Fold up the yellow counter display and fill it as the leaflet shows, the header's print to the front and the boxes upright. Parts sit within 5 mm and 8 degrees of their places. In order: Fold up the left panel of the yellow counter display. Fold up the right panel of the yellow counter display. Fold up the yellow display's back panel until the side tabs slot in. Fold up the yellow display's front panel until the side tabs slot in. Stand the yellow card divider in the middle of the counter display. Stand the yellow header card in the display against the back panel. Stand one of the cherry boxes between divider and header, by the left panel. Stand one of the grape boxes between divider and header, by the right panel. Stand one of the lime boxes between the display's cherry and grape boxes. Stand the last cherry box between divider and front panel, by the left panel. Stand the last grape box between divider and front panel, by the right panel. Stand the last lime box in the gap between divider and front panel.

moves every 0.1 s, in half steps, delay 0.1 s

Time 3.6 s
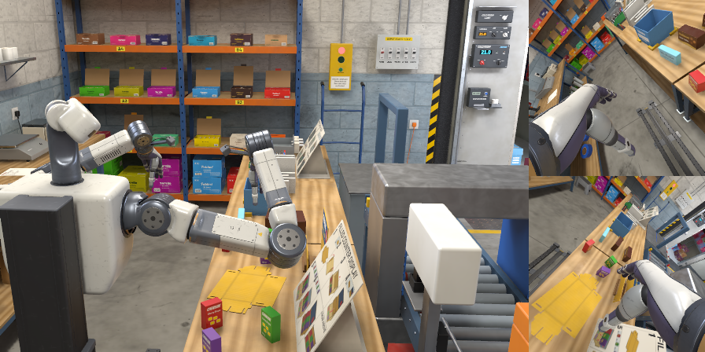C517 R492637649500600500507500600096t515488623i521606624m504606625r487607622l472604602e512643567 L398645717500600500493500400096t515512623i521394624m504394625r487393622l472396602e323627666

hold
R500496500 L500496500
R500488500e500488500 L500488500e500488500
R500478500e500478500 L500478500e500476500
R500468500e500468500 L500468500e500468500
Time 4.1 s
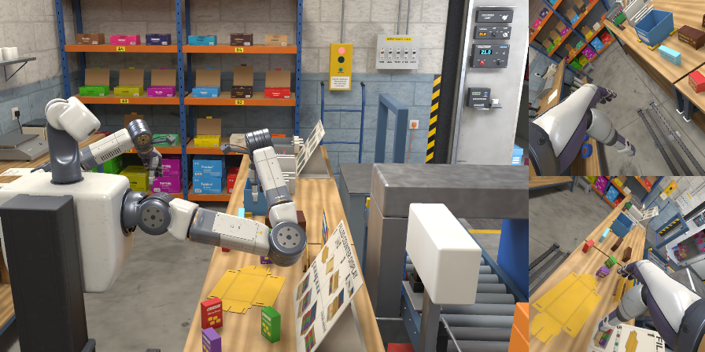C517 R492634649500600500507500600096t515488623i521606624m504606625r487607622l472604602e512640567 L398643717500600500493500400096t515512623i521394624m504394625r487393622l472396602e323625666

R500458500e501460501 L500458500e500460500
R500452500e501454501 L500452500e503456500
R500454500e500454500 L500452500e500456500
R500456500e500456500 L500456500e500456500
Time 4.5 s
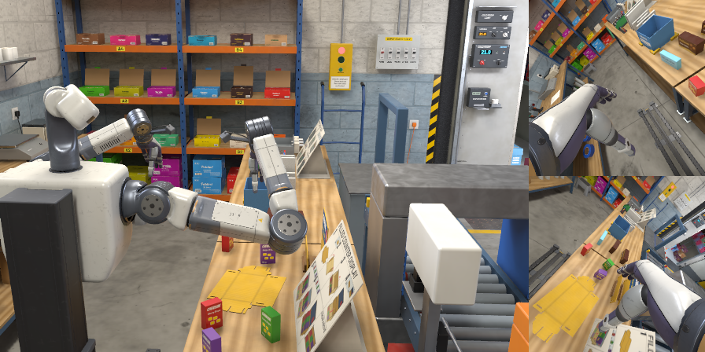C517 R492624649500600500507500600096t515488623i521606624m504606625r487607622l472604602e512630567 L398633717500600500493500400096t515512623i521394624m504394625r487393622l472396602e323616666

R500458500e500458500 L500458500e500458500
R500458500e500458500 L500460500e500460500
R500458500e500458500 L500458500e500458500
R500458500e500458500 L500458500e500458500
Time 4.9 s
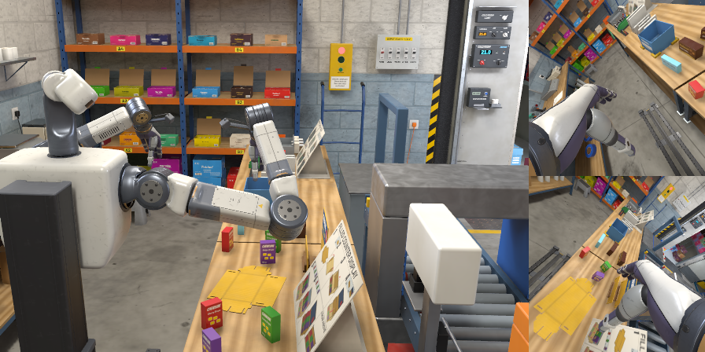C517 R492615649500600500507500600096t515488623i521606624m504606625r487607622l472604602e512621567 L398623717500600500493500400096t515512623i521394624m504394625r487393622l472396602e323606666

R500458500e500458500 L500456500e500458500
R500460500e500460500 L500460500e500460500
R500460500e500460500 L500462500e500460500
R500460500e500460500 L500460500e500460500
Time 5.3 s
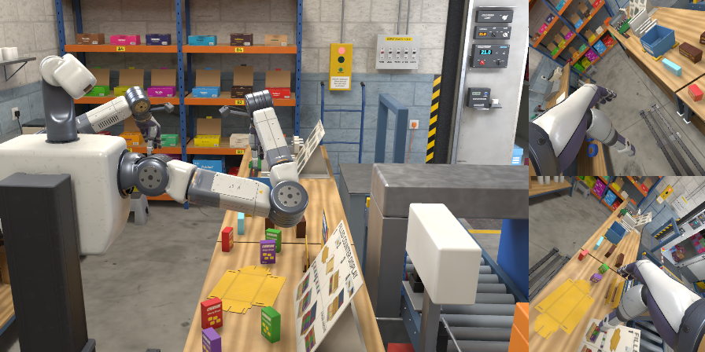C517 R492606649500600500507500600096t515488623i521606624m504606625r487607622l472604602e512612567 L398614717500600500493500400096t515512623i521394624m504394625r487393622l472396602e323597666

R500460500e500460500 L500458500e500460500
R500460500e500462500 L500460500e500460500
R500464500e499464499 L500464500e497462500
R500460500e499460499 L500460500e500458500
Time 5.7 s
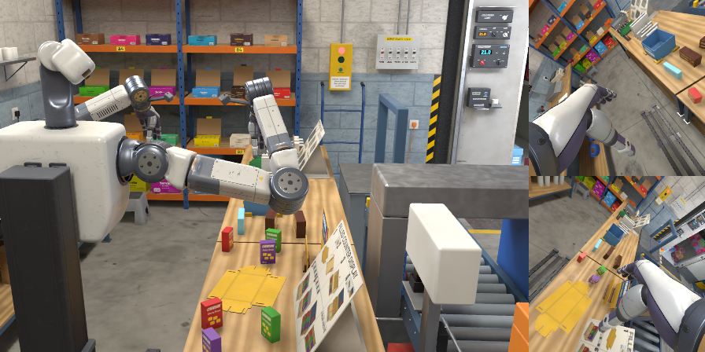C517 R492597649500600500507500600096t515488623i521606624m504606625r487607622l472604602e512603567 L398606717500600500493500400096t515512623i521394624m504394625r487393622l472396602e323589666

R500454500e500454500 L500456500e500456500
R500456500e500456500 L500456500e500456500
R500468500e497466497 L500466500e497462500
R500478500e497476497 L500478500e497472500
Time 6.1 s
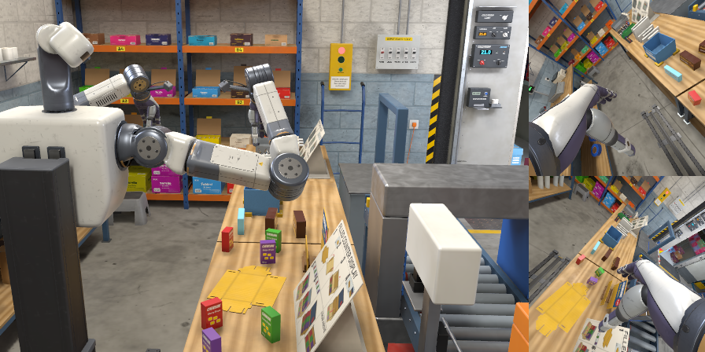C517 R492588649500600500507500600096t515488623i521606624m504606625r487607622l472604602e512594567 L398597717500600500493500400096t515512623i521394624m504394625r487393622l472396602e323579666

L500490500
R500498500
hold
hold
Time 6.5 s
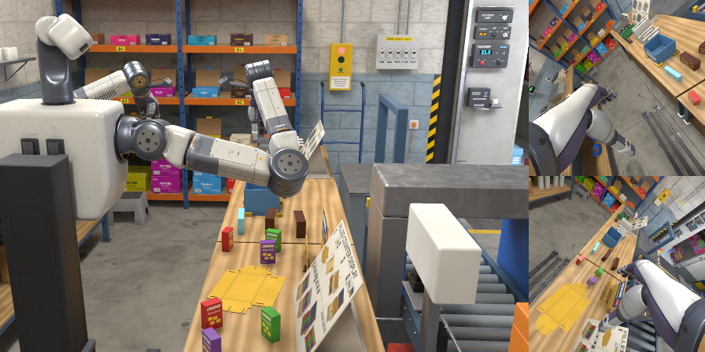C517 R492587649500600500507500600096t515488623i521606624m504606625r487607622l472604602e512593567 L398596717500600500493500400096t515512623i521394624m504394625r487393622l472396602e323578666

L500498500
hold
B501500498
B503500492
B505500485
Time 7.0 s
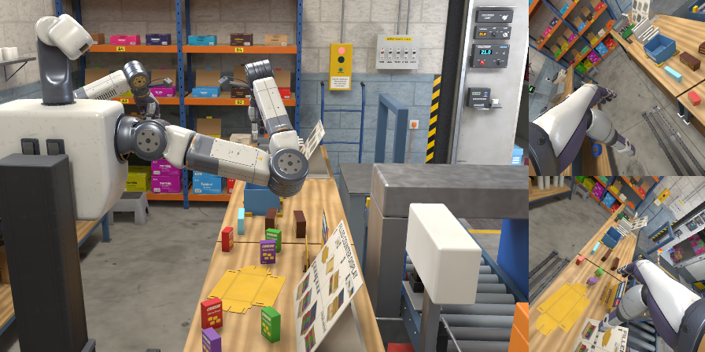C517 R492587649500600500508500600096t515488623i521606624m504606625r487607622l472604602e512593566 L399595717500600500492500400096t515512623i521394624m504394625r487393622l472396602e324578667

B508500478
B511501472
B514501465
B516501458
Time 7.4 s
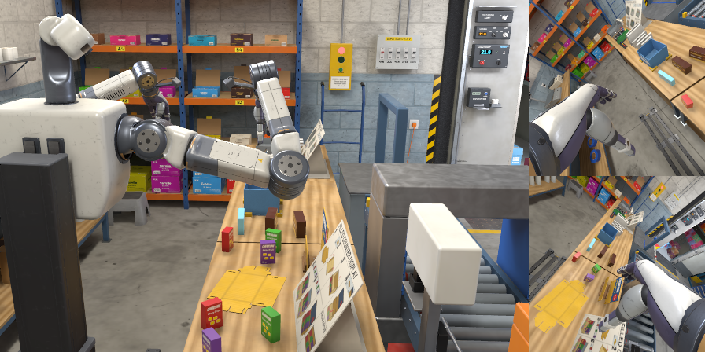C517 R499587643500600500515500599096t515488623i521606624m504606625r487607622l472604602e512593559 L410595719500600500485500401096t515512623i521394624m504394625r487393622l472396602e333578675

B519503452
B522504447
B525504441
B527506436
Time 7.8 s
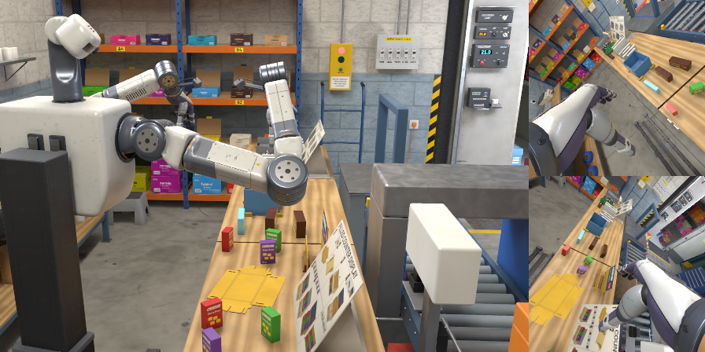C517 R510587632500600500530500595096t515488623i521606624m504606625r487607622l472604602e510593546 L434595720500600500470500405096t515512623i521394624m504394625r487393622l472396602e352578689

B529509433
B531511429
B532513425
B533516422
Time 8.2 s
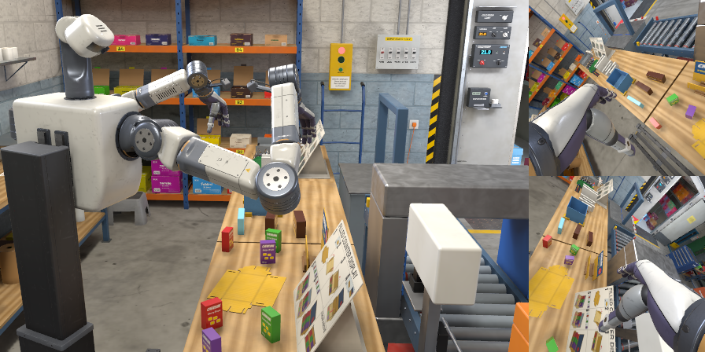C517 R520587616500600500549500587096t515488623i521606624m504606625r487607622l472604602e501593531 L464596718500600500451500413096t515512623i521394624m504394625r487393622l472396602e378578705

B534519420
B534521418
B533523418
B532526417
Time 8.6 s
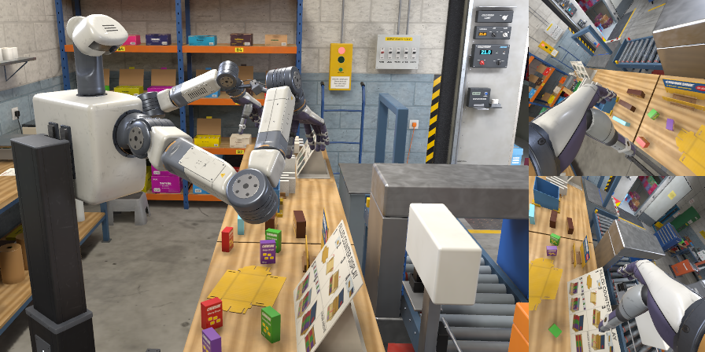C517 R523587596500600500569500572096t515488623i521606624m504606625r487607622l472604602e483593519 L494596708500600500431500428096t515512623i521394624m504394625r487393622l472396602e408578718

B530528417
B528530417
B525531418
B523531420
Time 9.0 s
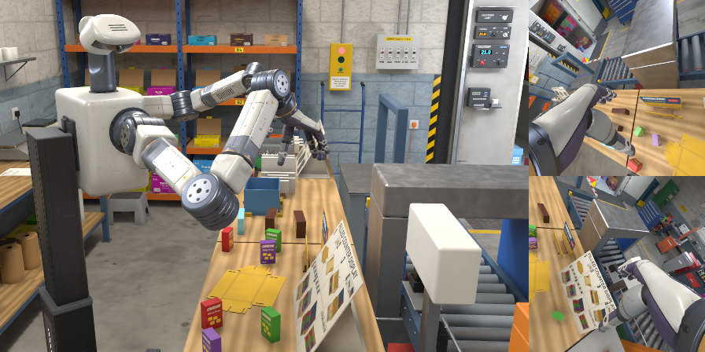C517 R517587576500600500585500552096t515488623i521606624m504606625r487607622l472604602e459593512 L518596692500600500415500448096t515512623i521394624m504394625r487393622l472396602e435578724

B520531424
B516530427
B514529429
B511527433
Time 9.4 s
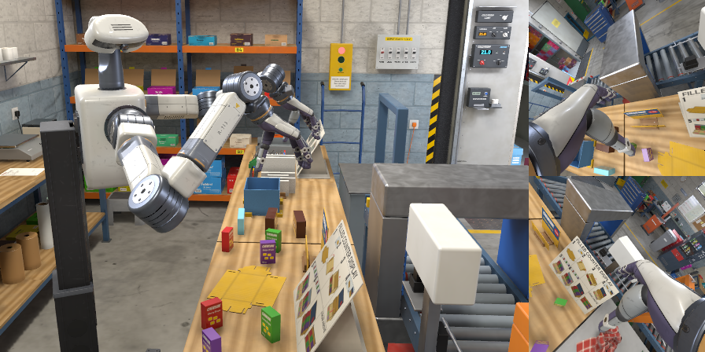C517 R504587561500600500595500531096t515488623i521606624m504606625r487607622l472604602e432593511 L531596674500600500405500469096t515512623i521394624m504394625r487393622l472396602e457578723

B509525439
B507523443
B505521449
B504518454
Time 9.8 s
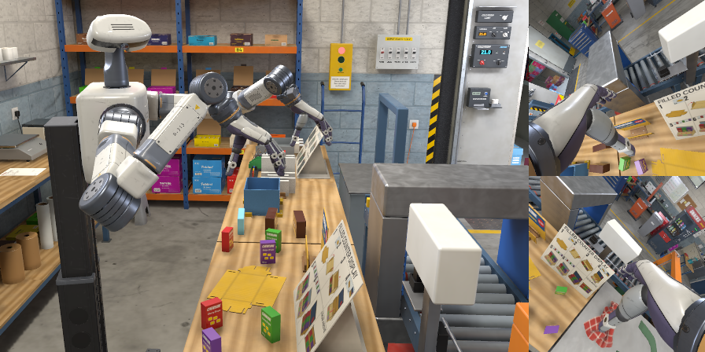C517 R488587549500600500599500513096t515488623i521606624m504606625r487607622l472604602e409593514 L535595655500600500401500487096t515512623i521394624m504394625r487393622l472396602e471578718

B502515461
B501512467
B501510474
B501507480
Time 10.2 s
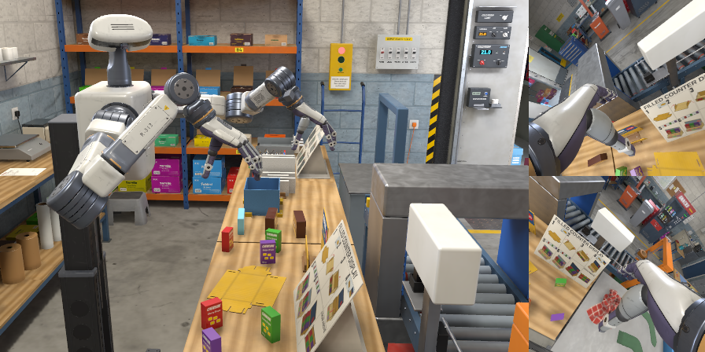C517 R476587544500600500600500502096t515488623i521606624m504606625r487607622l472604602e395593517 L535595644500600500400500498096t515512623i521394624m504394625r487393622l472396602e478578713

B501505487
B500502494
hold
hold
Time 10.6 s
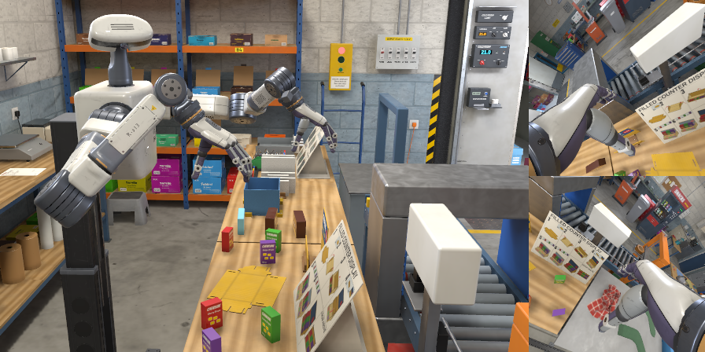C517 R472587542500600500600500499096t515488623i521606624m504606625r487607622l472604602e391593518 L535596640500600500400500501096t515512623i521394624m504394625r487393622l472396602e479578712

hold
hold
hold
hold
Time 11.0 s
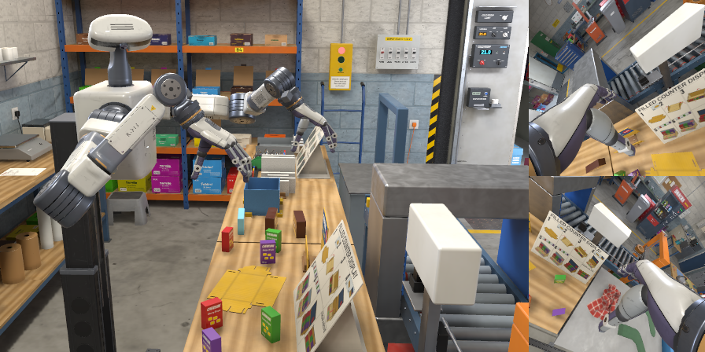C517 R472587542500600500600500499096t515488623i521606624m504606625r487607622l472604602e391593518 L535595640500600500400500501096t515512623i521394624m504394625r487393622l472396602e479578712

Li499500500m500504500
Li498500500m500524497r500516501l500505502
Li496500500m501551480r500544493l502529507
Li495500500m502555456r502563465l506558492
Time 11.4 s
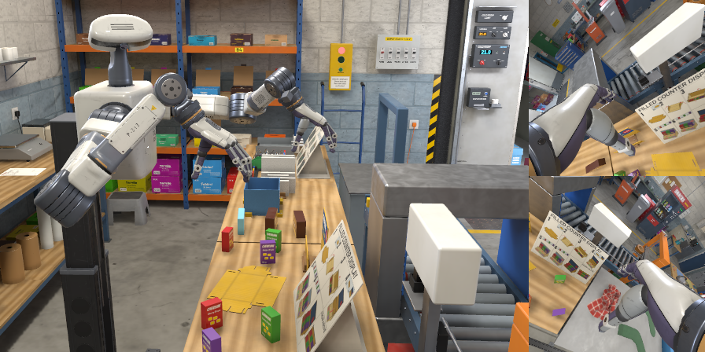C517 R472587542500600500600500499096t515488623i521606624m504606625r487607622l472604602e391593518 L535595640500600500400500501095t515512623i520394624m504409624r487402623l472399604e479578712

Lm502535456r503549448l507559464
Lm501513472r502521456l505534455
Lr501504480l501508465
Lm500501495l500500488
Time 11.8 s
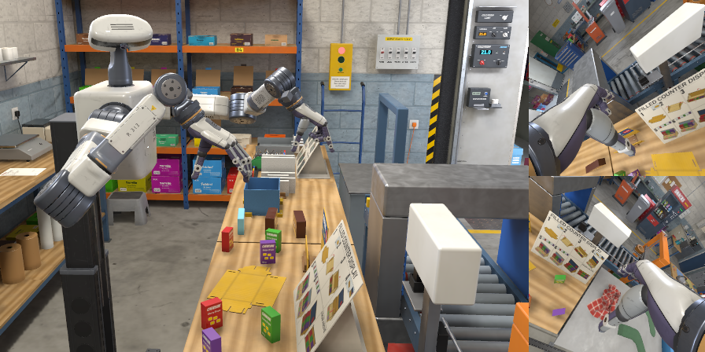C517 R472587542500600500600500499096t515488623i521606624m504606625r487607622l472604602e391593518 L535595640500600500400500501071t515512623i515396624m506456578r490460572l479462569e479578712

Lr500500498l501500498
Ri499500500m500496500 Lr500499495l501500498
Ri497500500m500476497r500484501l500495502 Lr500499496l500499497
Ri496500500m501449480r500456492l502471507 Lr500500498
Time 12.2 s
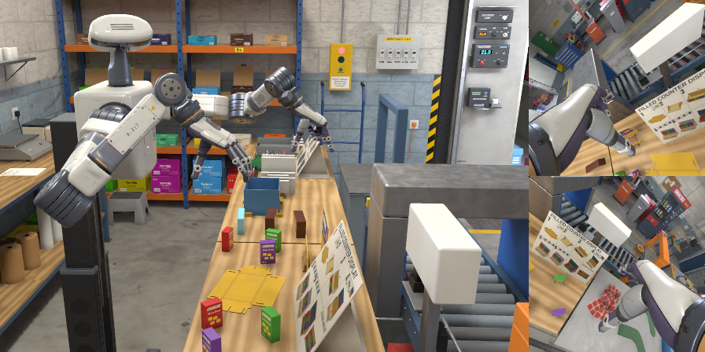C517 R472587542500600500600500499096t515488623i521606624m504604625r487606622l472604602e391593518 L535595640500600500400500501071t515512623i515396624m506456575r490460567l479461561e479578712

Ri495500500m502445456r502438465l506442491 Lr500500499l500500499
Rm502465456r503451448l507441464
Rm501487472r503477457l505466455
Rr501496479l501491469
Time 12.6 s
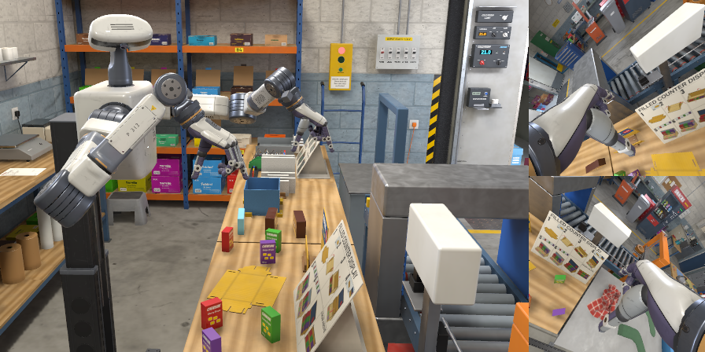C517 R472587542500600500600500499072t515488623i515605624m506545582r490540581l479540584e391593518 L535595640500600500400500501071t515512623i515396624m506456574r490460566l479461560e479578712

Rm500499495l500501486
Rr500501495l500500494
Rr500501496
Rr500500498
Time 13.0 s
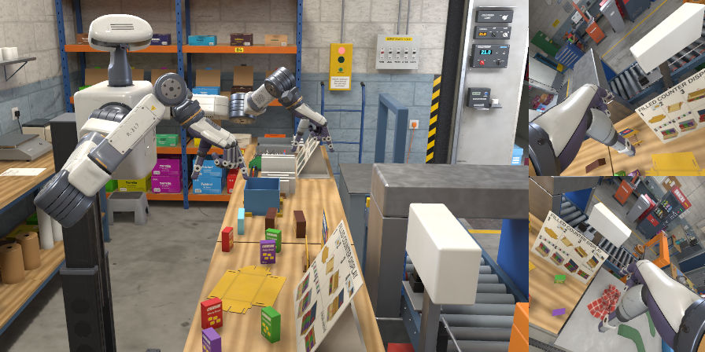C517 R472587542500600500600500499072t515488623i515605624m506544575r490540568l479539561e391593518 L535595640500600500400500501071t515512623i515396624m506456574r490460566l479461560e479578712

Rr500500499
R501504499
R504514496501504501500
R507530493501506504500
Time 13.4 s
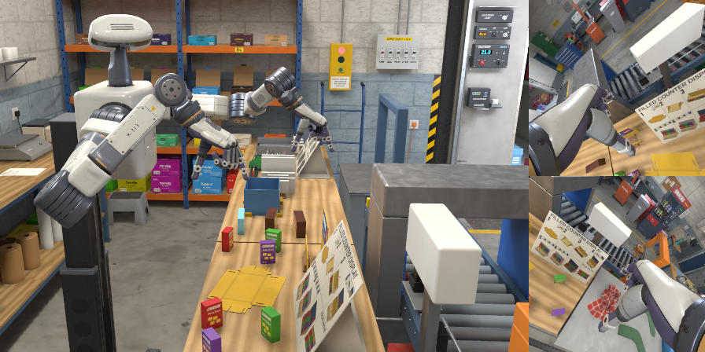C517 R473588542500600500600500498072t515488623i515605624m506544574r490540566l478539560e391594518 L535595640500600500400500501071t515512623i515396624m506456574r490460566l479461560e479578712

R513548490503510506500e499526507
R515564487504512507500e503538511
R517580488503514508500e500544514
R517596491503516511500e497548517
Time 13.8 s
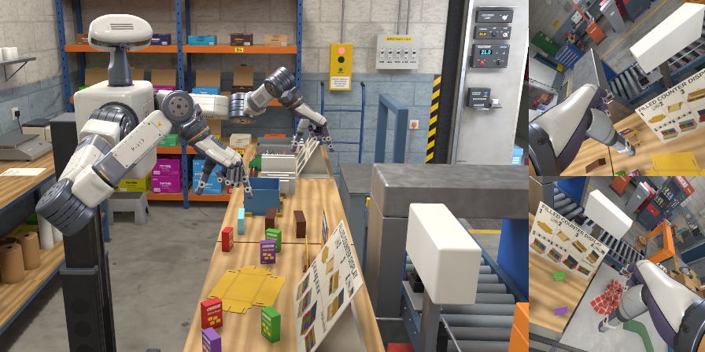C517 R475601539494600503599506489072t515488623i515605624m506544574r490540566l478539560e391601520 L535595640500600500400500501071t515512623i515396624m506456574r490460566l479461560e479578712

R517612497502516513500e499556521
R516622507502516513500e499562527
R513634518500516514500e499568533
R510640532500514514500e502570538
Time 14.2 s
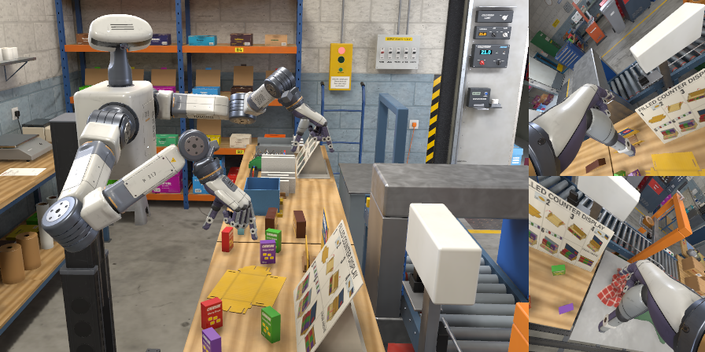C517 R478627541485599506596516477072t515488623i515605624m506544574r490540566l478539560e391614525 L535595640500600500400500501071t515512623i515396624m506456574r490460566l479461560e479578712

R506648548499510516500e502572544
R502646564497506514500e501572551
R498644582496502510500e502572558
R496632599496498507500e502570561
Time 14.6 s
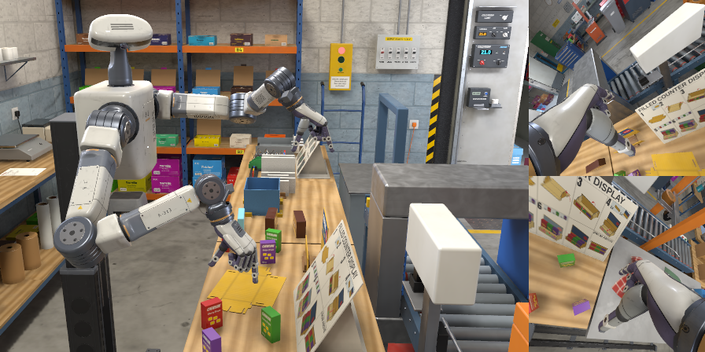C517 R478659554475597506593526472072t515488623i515605624m506544574r490540566l478539560e391629536 L535595640500600500400500501071t515512623i515396624m506456574r490460566l479461560e479578712

R493622616494496506500e505566566
R492612632494492503500e505564572
R489594643496488499500
R486574649497484494500
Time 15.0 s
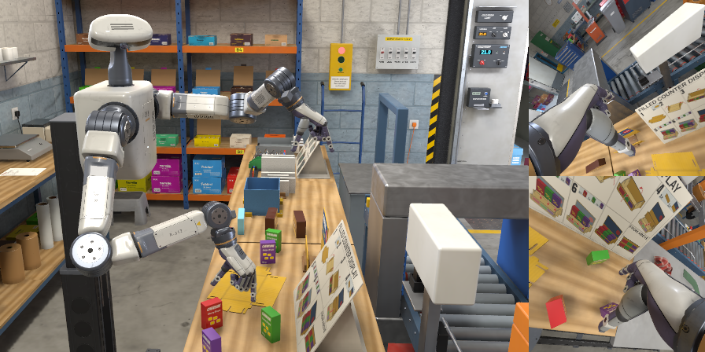C517 R477683582472596500593527477072t515488623i515605624m506544574r490540566l478539560e393643552 L535595640500600500400500501071t515512623i515396624m506456574r490460566l479461560e479578712

R485556653498482490500
R484540654500482489500e507538571
R484524652500482486500e509532565
R483510640501482484500e508526564
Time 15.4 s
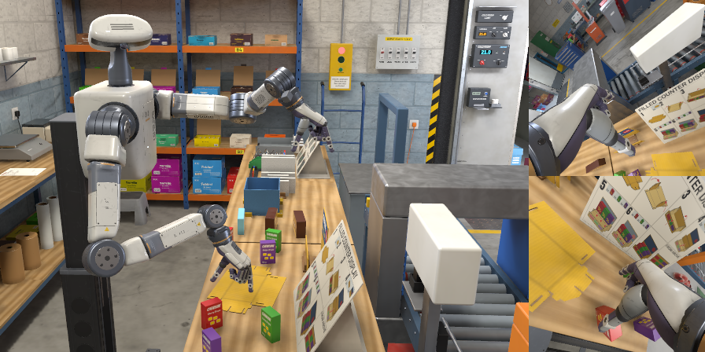C517 R474693614480598496598519489072t515488623i515605624m506544574r490540566l478539560e394652567 L535595640500600500400500501071t515512623i515396624m506456574r490460566l479461560e479578712

R482498636504482484500e504522562
R483488623505484483500e504518557
R483484603505486483500e502514547
R484482588505488486500e502510538
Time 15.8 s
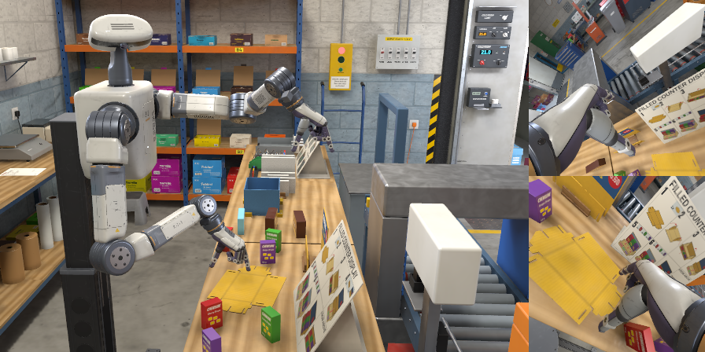C517 R470691641493600497600507502072t515488623i515605624m506544574r490540566l478539560e395656580 L535596640500600500400500501071t515512623i515396624m506456574r490460566l479461560e479578712

R485482572506490489500e503508531
R488486552504494493500e502504524
R493490533503496494500e502502516
R496494516
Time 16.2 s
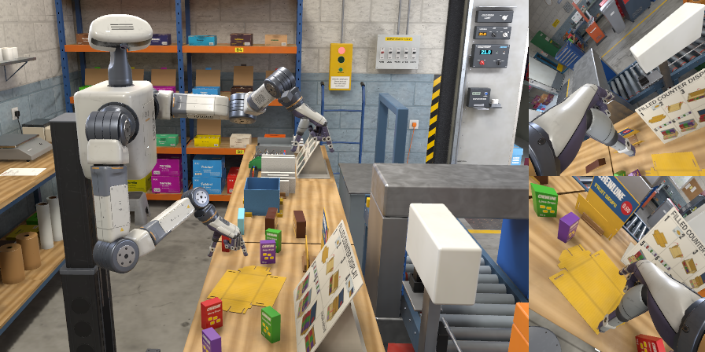C517 R468688653500600500600500507072t515488623i515605624m506544574r490540566l478539560e396657585 L535595640500600500400500501071t515512623i515396624m506456574r490460566l479461560e479578712

hold
R500500500
hold
hold
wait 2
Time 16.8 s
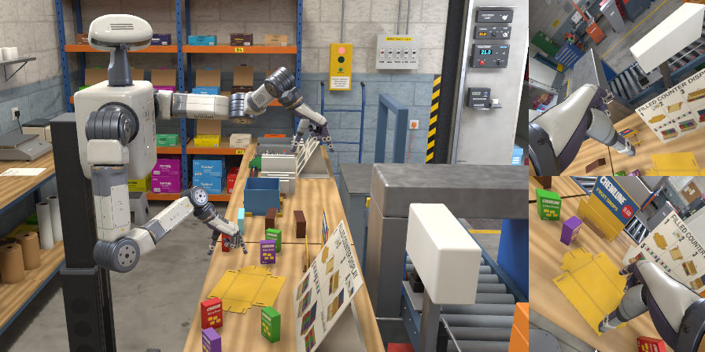C517 R468687654500600500600500507072t515488623i515605624m506544574r490540566l478539560e396657586 L535595640500600500400500501071t515512623i515396624m506456574r490460566l479461560e479578712

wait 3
R500526500t500504501i500492501 L490528510500512500500t500496501i500504501
R500554500t500512501i500483498 L483560520499524499500t500488501i500512501
R499574501500498500500t500511501i500484497 L479582530499532499500t500488501i500512500
R501580501t500512499i500485487 L475588534499536499500t500488499
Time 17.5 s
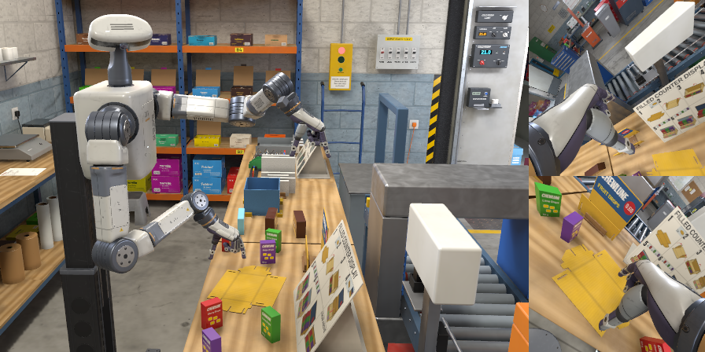C517 R468695654500600500600500508058t515495624i515592624m506544574r490540566l478539560e394657585 L532604642501600500401501513059t515505624i515405627m506456574r490460566l479461560e478587721

R500576500t500510494i501487485 L474590533499536499500t500490494i500509489
R499566499t500512487i501490488 L472592531499538499500t500488486i500511484e471556573
R500554500t501512484i501497494 L474590530497538500500t501488492i500508496
R500544500t501509490i500502500 L474592533497538500500t500485497i501511499m500500497r500500498l500500498
